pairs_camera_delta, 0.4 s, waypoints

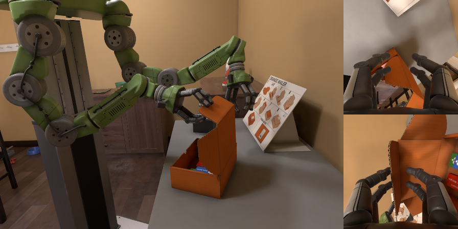R 109 -13 720, 87 35 -34, -19 89 41, 30, tips 19 -26 147, 18 20 146, -18 20 147, -18 -25 146. L 276 -24 889, 8 99 -10, 52 -12 -85, 46, tips 19 31 147, 18 -31 147, -18 -31 147, -18 31 147. Base. Camera 1255, -7 -96 -29

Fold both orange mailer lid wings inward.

R: position x=+0 y=-6 z=-1 rotation rx=+1.2 ry=-1.1 rz=+2.1 grip=-30 thumb thumb_x=+0 thumb_y=+26 thumb_z=-10 index index_x=+0 index_y=-34 index_z=-17 middle middle_x=+0 middle_y=-35 middle_z=-17 ring ring_x=+0 ring_y=+37 ring_z=-15 | L: position x=+0 y=+0 z=+0 grip=+1 thumb thumb_x=+0 thumb_y=+0 thumb_z=+0 index index_x=+0 index_y=+0 index_z=+0 middle middle_x=+0 middle_y=+0 middle_z=+0 ring ring_x=+0 ring_y=+0 ring_z=+0 | base forward=+0 left=+0 turn_left=+0.0
